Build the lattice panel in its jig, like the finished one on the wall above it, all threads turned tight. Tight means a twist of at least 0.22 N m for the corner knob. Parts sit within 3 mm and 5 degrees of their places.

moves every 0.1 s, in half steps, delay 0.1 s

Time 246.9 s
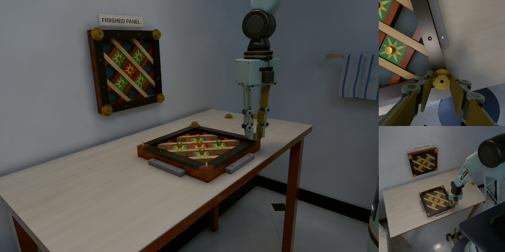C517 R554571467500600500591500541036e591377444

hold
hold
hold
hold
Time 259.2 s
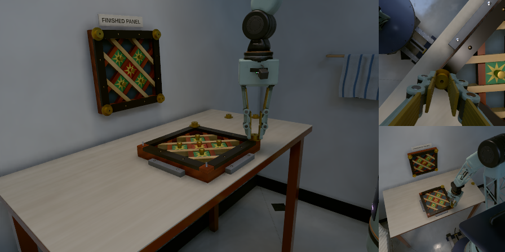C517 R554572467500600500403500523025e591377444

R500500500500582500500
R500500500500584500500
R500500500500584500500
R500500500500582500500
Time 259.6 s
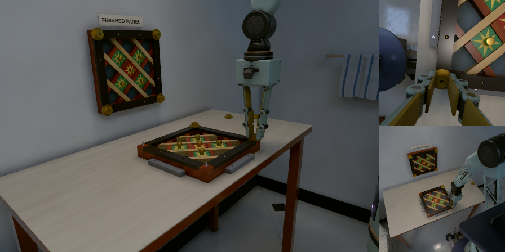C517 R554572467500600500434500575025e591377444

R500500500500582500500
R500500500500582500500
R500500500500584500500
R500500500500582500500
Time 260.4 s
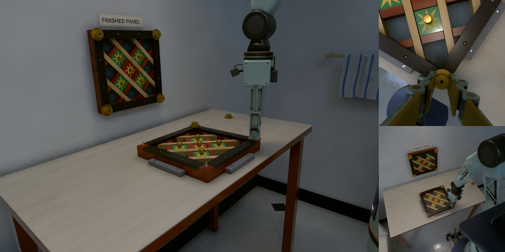C517 R554572467500600500534500594025e591377444

hold
hold
hold
hold
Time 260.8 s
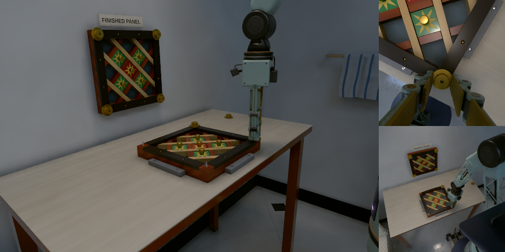C517 R554572467500600500536500593036e591377444

R500500500500488500500
R500500500500470500500
R500500500500448500500
R500500500500428500500
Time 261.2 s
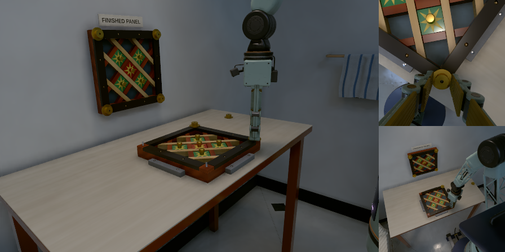C517 R554572467500600500522500598036e591377444

R500500500500418500500
R500500500500414500500
R500500500500414500500
R500500500500414500500
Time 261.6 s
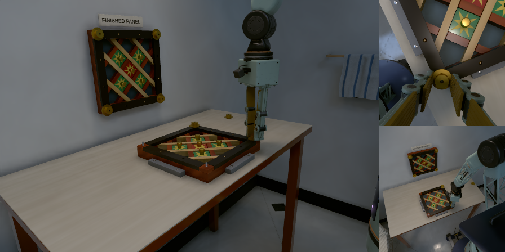C517 R554572467500600500463500593036e591377444

R500500500500416500500
R500500500500416500500
R500500500500416500500
R500500500501414498500
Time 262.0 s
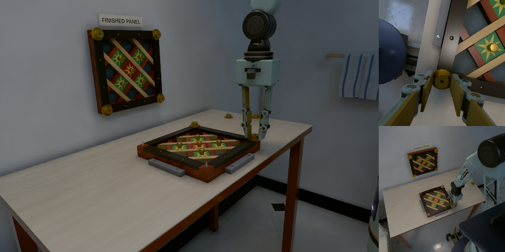C517 R554572467500600500416500554036e591377444

R500500500501414498500
R500500500500414500500
R502500501500416500500
R500500500500416500500
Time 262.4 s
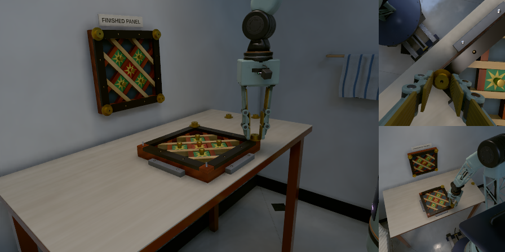C517 R554572467500600500400500494036e591377444

R500500500500416500500
R500500500500414500500
R500500500500414500500
R500500500500414500500
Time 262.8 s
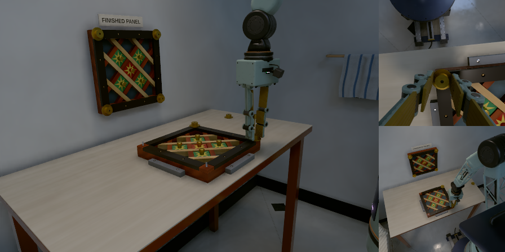C517 R554572467500600500422500437036e591377444

R500500500500416500500
R500500500500416500500
R500500500500416500500
R500500500501414498500
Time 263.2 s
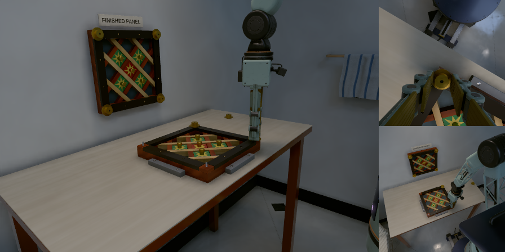C517 R554572467500600500466500406036e591377444

R500500500501414498500
R500500500500416500500
R500500500500416500500
R500500500500414500500
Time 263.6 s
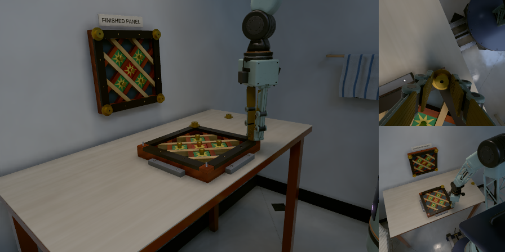C517 R554572467500600500534500406036e591377444

R500500500500414500500
R500500500500416500500
R500500500500416500500
R500500500500414500500
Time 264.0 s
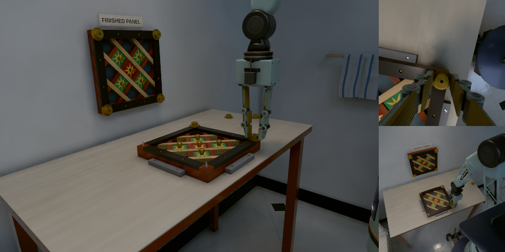C517 R554572467500600500583500444036e591377444

R500500500500414500500
R500500500500416500500
R500500500500416500500
R500500500500422500500
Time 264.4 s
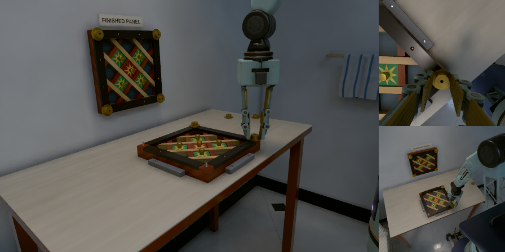C517 R554572467500600500600500503036e591377444

R500500500500440500500
R500500500500462500464
R500500500500482500500
hold
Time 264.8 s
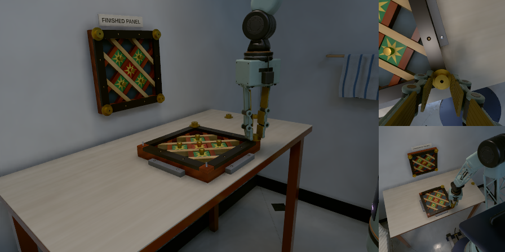C517 R554572467500600500591500541036e591377444

hold
hold
hold
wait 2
R500500500500534500500
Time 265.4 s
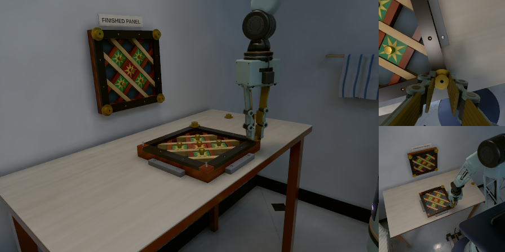C517 R554572467500600500591500541025e591377444

R500500500500568500500
R500500500500584500500
R500500500500584500500
R500500500500582500500
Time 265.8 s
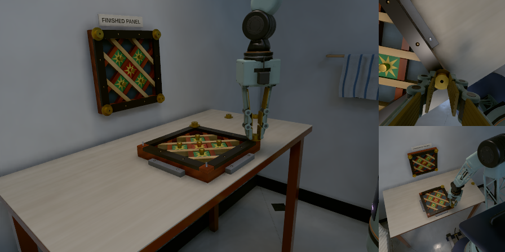C517 R554572467500600500599500511025e591377444

R500500500500582500500
R500500500500584500500
R500500500500584500500
R500500500500582500500
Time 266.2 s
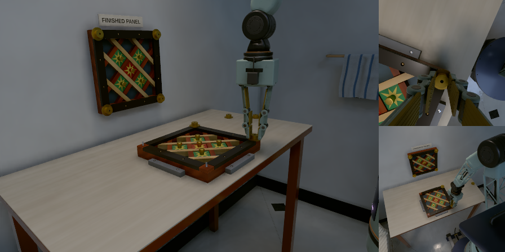C517 R554572467500600500584500446025e590377444

R500500500500582500500
R500500500500584500500
R500500500500584500500
R500500500500584500500
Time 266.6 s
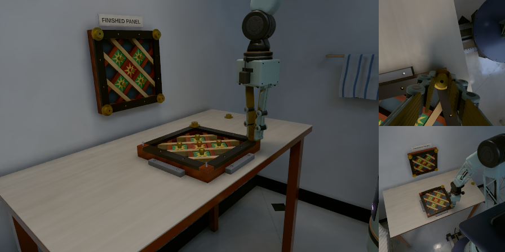C517 R554572467500600500538500407025e590377444

R500500500500584500500
R500500500500582500500
R500500500500582500500
R500500500500584500500
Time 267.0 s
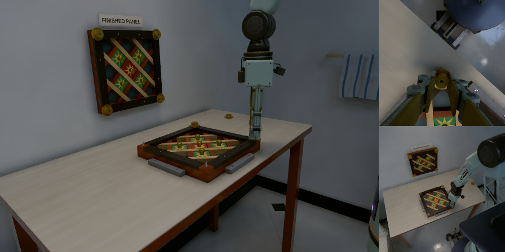C517 R554572467500600500478500402025e590377444

R500500500500584500500
R500500500500584500500
R500500500500582500500
R500500500500582500500
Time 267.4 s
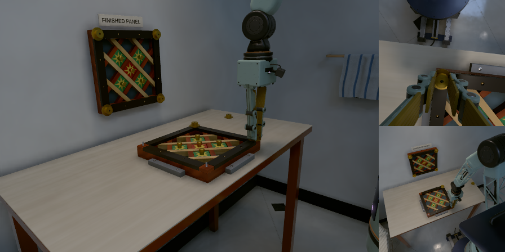C517 R554572467500600500432500427025e590377444

R500500500500584500500
R500500500500584500500
R500500500500582500500
R500500500500582500500
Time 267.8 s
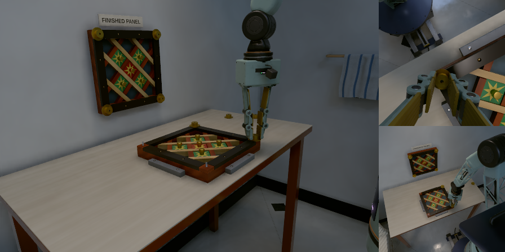C517 R554572467500600500402500479025e591377444

R500500500500584500500
R500500500500584500500
R500500500500584500500
R500500500500584500500
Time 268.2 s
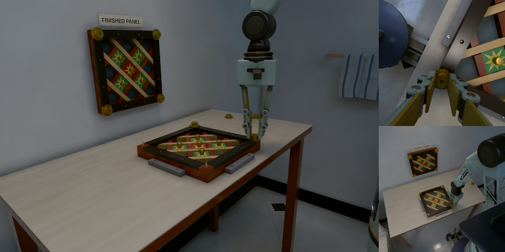C517 R554572467500600500411500546025e591377444

R500500500500582500500
R500500500500582500500
R500500500500576500500
R500500500500562500500
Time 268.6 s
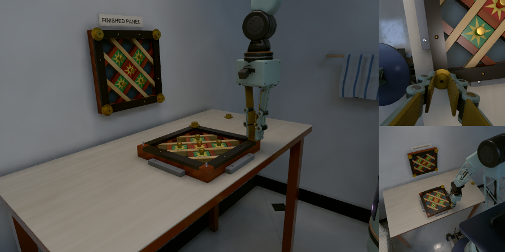C517 R554572467500600500446500584025e591377444

R500500500500542500500
R500500500500522500500
hold
hold
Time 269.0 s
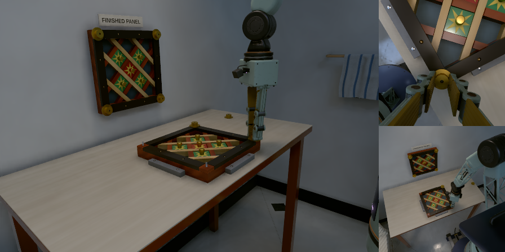C517 R554572467500600500480500598026e591377444

R500500500500504500510
hold
hold
hold
R500500500500498500500
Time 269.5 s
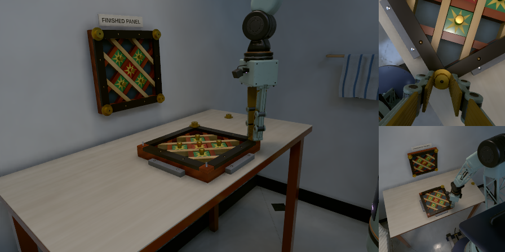C517 R554572467500600500481500598033e591377444

R500500500500486500500
R500500500500474500500
R500500500500476500500
R500500500500486500500
